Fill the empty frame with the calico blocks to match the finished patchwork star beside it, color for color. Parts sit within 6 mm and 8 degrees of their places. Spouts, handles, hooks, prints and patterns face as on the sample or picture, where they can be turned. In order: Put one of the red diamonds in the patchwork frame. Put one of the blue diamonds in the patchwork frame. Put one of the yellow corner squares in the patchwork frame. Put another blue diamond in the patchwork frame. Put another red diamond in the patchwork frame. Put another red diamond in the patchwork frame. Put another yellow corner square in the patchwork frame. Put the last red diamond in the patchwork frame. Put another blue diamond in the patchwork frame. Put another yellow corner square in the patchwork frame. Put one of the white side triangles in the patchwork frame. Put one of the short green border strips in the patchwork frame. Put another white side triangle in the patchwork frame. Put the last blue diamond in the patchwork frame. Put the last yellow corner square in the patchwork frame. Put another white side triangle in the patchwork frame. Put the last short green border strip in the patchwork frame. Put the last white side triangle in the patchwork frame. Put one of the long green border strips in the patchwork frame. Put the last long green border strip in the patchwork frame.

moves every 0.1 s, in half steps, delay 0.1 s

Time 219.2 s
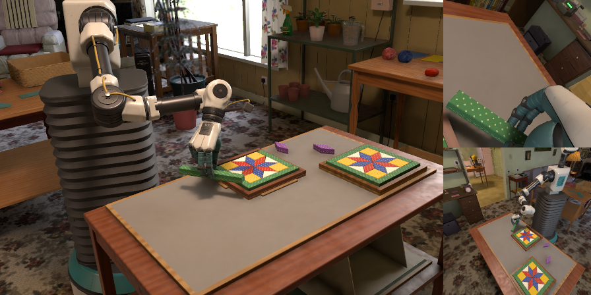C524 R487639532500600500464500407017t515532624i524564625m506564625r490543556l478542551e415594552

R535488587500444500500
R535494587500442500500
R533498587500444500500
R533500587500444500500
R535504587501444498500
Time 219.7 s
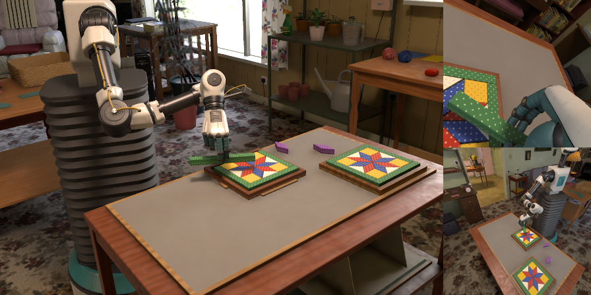C524 R495637553499600500510500401017t515532624i524564625m506564625r490543556l478542551e415607564

R533508585501446498500
R529512577500450500500
R526514568500456500500
R520516552500466500500
R514518538500476500500
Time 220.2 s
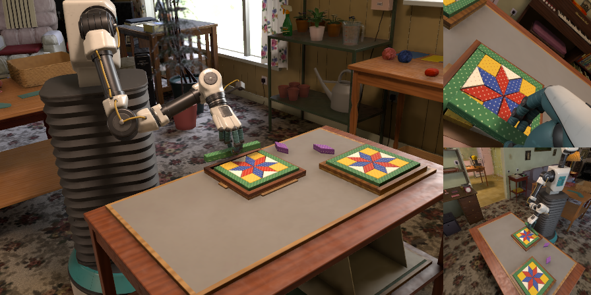C524 R503641572499600500550500414017t515532624i524564625m506564625r490543556l478542551e416619581

R506510521500486500500
hold
hold
hold
R499506504501500498500
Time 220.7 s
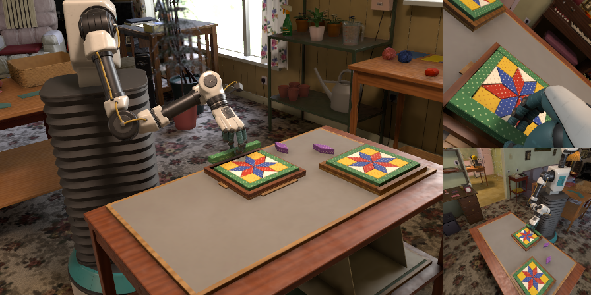C524 R505643575499600500558500418017t515532624i524564625m506564625r490543556l478542551e415622585

R500514506
R500518506501500498500
R499512502
R501506498
R503502497
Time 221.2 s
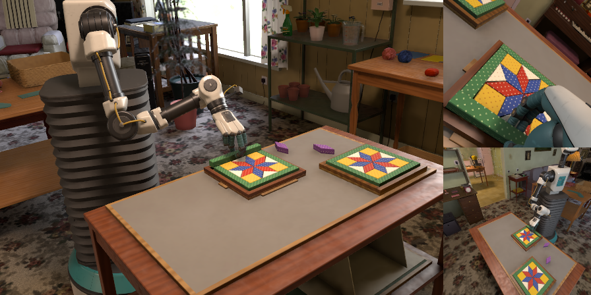C524 R505646576500600500558500418017t515532624i524564625m506564625r490543556l478542551e414622587

hold
hold
hold
R498498501t500508498i499495499m500495498
R498500501t500503500i500498500m500498500
Rt500499500i500501500m500501500
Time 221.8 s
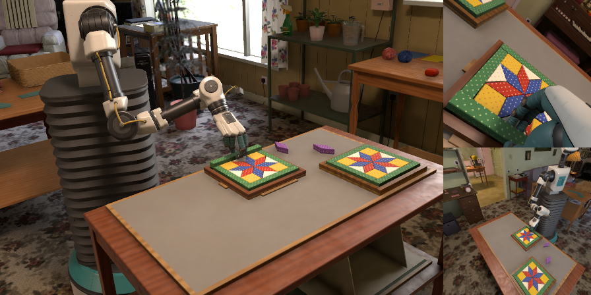C524 R505647575500600500558500418017t515532624i524564625m506564625r490543556l478542551e414622586

Rt500497500i500503500m500504500
Ri500504500
hold
R499492502t500499500
R499488502i500502500m500501500
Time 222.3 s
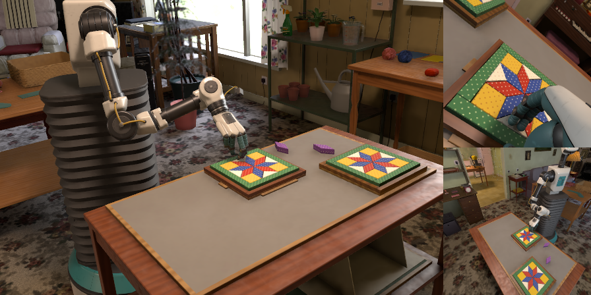C524 R505647575500600500558500418024t515529625i524567625m506568625r490543556l478542551e414622586

Rt500498500i500500499m500499500r500499502l500499501
Ri500499500m500499500r500499504l500499504
Ri500499500r500498507l501498506
hold
Rr500499503l500500502
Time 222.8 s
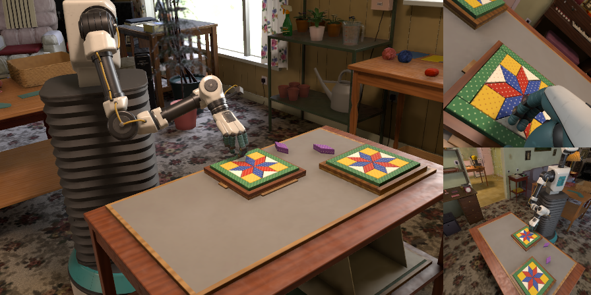C524 R506646575501600500558500418025t515527625i524567625m506567625r490541561l478540555e414622586

Rr500500502l500500502
Rr500500502
R503488505t500488500i500512500m500512500
R509470511t500476500i500523500m500524500r500500502l500500502
R519456520t500466499i500533500m500531500r500500502
R527450529t501471499i500528499m500529500
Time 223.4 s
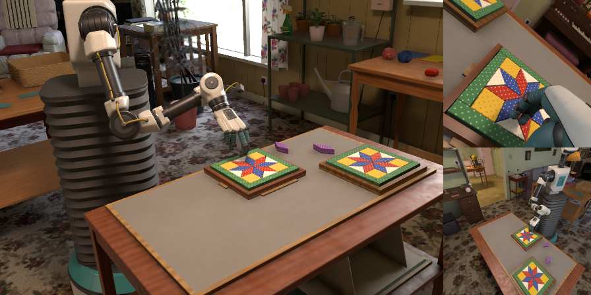C524 R507643576501600500558500418056t515511625i524583626m506583626r490540565l478539559e416622587

R535452536l501500501
R541452539
R540452541
R537450538
R528442531
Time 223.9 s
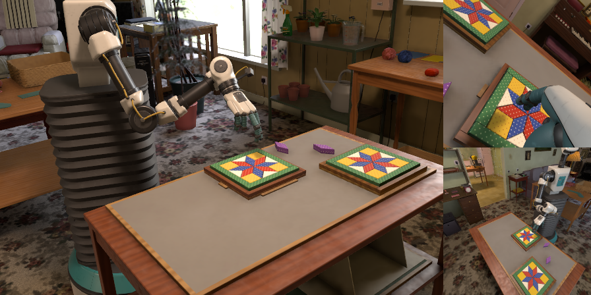C524 R516632585500600500558500418096t516488623i524606624m506607626r490541566l479539560e429622599

R520428523
R512436514
R504460507
R499488504
R498496501
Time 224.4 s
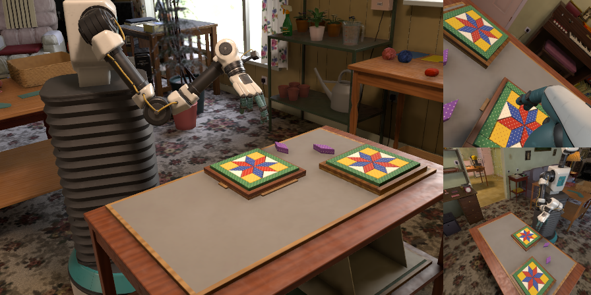C524 R520620589500600500558500418096t516488623i524606624m506607626r490541566l479539560e440618606

hold
hold
hold
R498496501
hold
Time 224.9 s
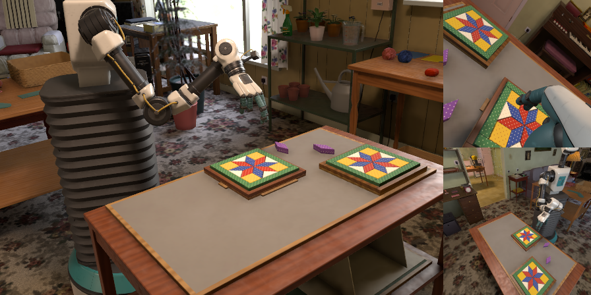C524 R520620589500600500558500418096t516488623i524606624m506607626r490541566l479539560e440618606

hold
hold
hold
hold
hold
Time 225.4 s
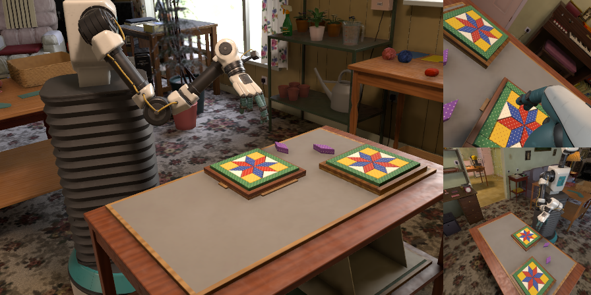C524 R520620589500600500558500418096t516488623i524606624m506607626r490541566l479539560e440618606

done
